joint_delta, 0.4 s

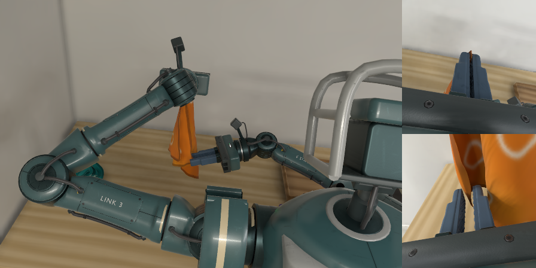R joints 65 -5 -71 66 -59 42 -65, 427 281 999, -22 95 -21, 97 22 1, 12. L joints 148 83 -109 132 68 -67 53, 453 314 1240, 94 -4 -34, -4 -100 0, 2. Torso joints 361. Base. Camera -428 264 1675, 82 0 -57, 6 -99 8

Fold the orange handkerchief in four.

R500500500500500500500496 L500500500500500501499498
